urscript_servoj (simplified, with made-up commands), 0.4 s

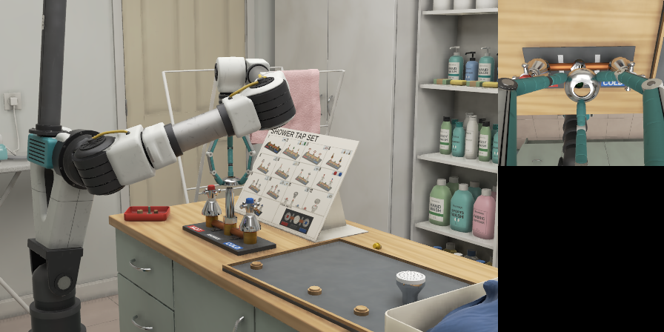R joints 120 35 -94 98 -70 97 7, 487 -69 1048, 0 -1 -100, -56 -83 1, 50, tips 0 -30 199, 28 16 199, -28 16 199. Torso joints 270. Base. Camera -575 -1607 1430, 58 79 -18, 81 -59 -1
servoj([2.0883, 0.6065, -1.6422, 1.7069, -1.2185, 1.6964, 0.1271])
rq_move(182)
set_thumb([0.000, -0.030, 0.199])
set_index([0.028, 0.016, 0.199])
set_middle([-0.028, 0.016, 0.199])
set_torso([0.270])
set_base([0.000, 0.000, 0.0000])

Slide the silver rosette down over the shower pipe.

servoj([2.0868, 0.6020, -1.6389, 1.7095, -1.2140, 1.6852, 0.1277])
rq_move(203)
set_thumb([0.000, -0.018, 0.196])
set_index([0.011, 0.007, 0.194])
set_middle([-0.012, 0.005, 0.194])
set_base([0.000, 0.000, 0.0002])
